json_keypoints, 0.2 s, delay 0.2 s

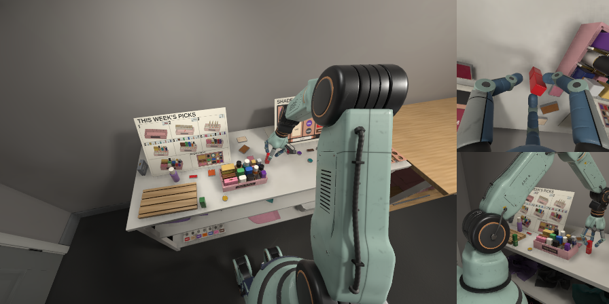R 479 -152 69, 1 9 -100, 22 97 9, 39, tips 0 -28 146, 24 13 147, -24 14 146. Base. Camera 49 191 693, 62 -16 -77, -25 -97 0
{"arm": {"points": [477.3, -162.7, 188.8, 472.7, -181.1, 66.6, 485.4, -123.5, 71.9], "thumb": [0.0, -27.8, 146.3], "index": [23.7, 13.4, 146.6], "middle": [-23.9, 13.9, 146.0]}, "base": [0.0, 0.0, 0.000]}

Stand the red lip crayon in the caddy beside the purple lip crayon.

{"arm": {"points": [477.3, -162.9, 189.0, 473.5, -177.9, 67.1, 484.7, -127.0, 71.7], "thumb": [0.0, -22.7, 148.1], "index": [20.8, 11.9, 148.4], "middle": [-20.9, 12.4, 147.8]}}
